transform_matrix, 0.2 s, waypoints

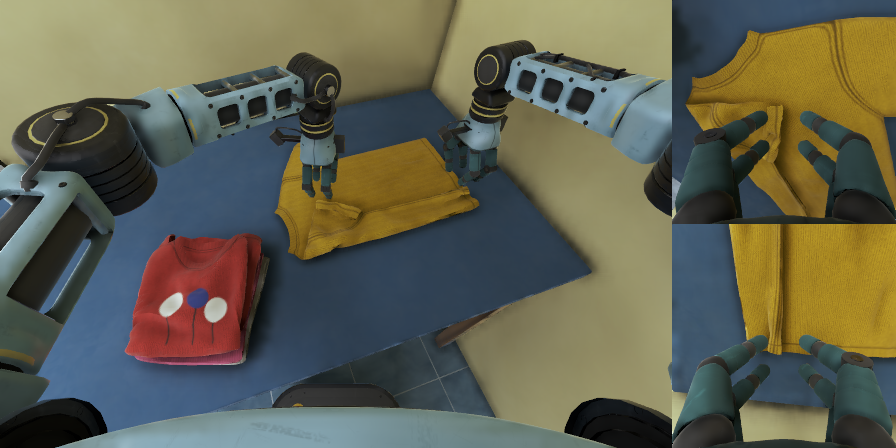R 580 -284 66, -11 -3 -99, 94 32 -11, 31, tips 18 -24 131, 19 24 131, -19 25 131, -19 -24 131. L 543 28 65, -8 -3 -100, 98 -16 -8, 33, tips 19 24 131, 19 -25 131, -19 -24 131, -19 24 131. Base. Head 0 56. Camera 126 -1 536, 56 0 -83, 0 -100 0
right matrix: -0.320 0.941 -0.109 0.580 0.947 0.318 -0.032 -0.284 0.004 -0.113 -0.994 0.066; gripper: 0.031; thumb: 0.018 -0.024 0.131; index: 0.019 0.024 0.131; middle: -0.019 0.025 0.131; ring: -0.019 -0.024 0.131
left matrix: 0.158 0.984 -0.082 0.543 0.986 -0.161 -0.029 0.028 -0.042 -0.077 -0.996 0.065; gripper: 0.033; thumb: 0.019 0.024 0.131; index: 0.019 -0.025 0.131; middle: -0.019 -0.024 0.131; ring: -0.019 0.024 0.131
base: 0.000 0.000 0.000
head: 0.000 0.978

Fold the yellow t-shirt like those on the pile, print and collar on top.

right matrix: -0.320 0.946 -0.045 0.583 0.947 0.320 -0.010 -0.279 0.005 -0.045 -0.999 0.081; ring: -0.019 -0.025 0.131
left matrix: 0.134 0.991 -0.030 0.543 0.991 -0.134 -0.012 0.042 -0.016 -0.029 -0.999 0.080; thumb: 0.019 0.025 0.131; middle: -0.019 -0.025 0.131; ring: -0.019 0.025 0.131
